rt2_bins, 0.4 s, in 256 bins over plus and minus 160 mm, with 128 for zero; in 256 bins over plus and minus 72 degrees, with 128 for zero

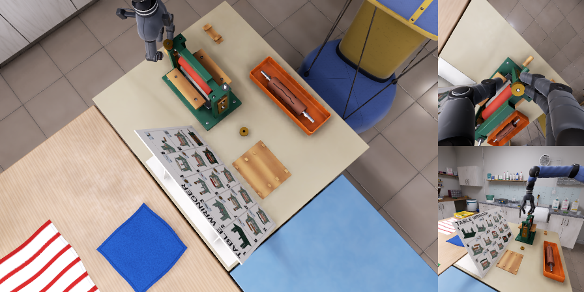R 775 -469 206, -1 0 -100, -89 -46 1, 38, tips 0 -28 176, 15 27 178, -15 39 180. Base. Camera 1065 22 1107, -18 -18 -97, -64 77 -3

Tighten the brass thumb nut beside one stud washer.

0 113 136 127 128 128 128 203 128 127 128 128 128 128 128 125 128 128 128 128
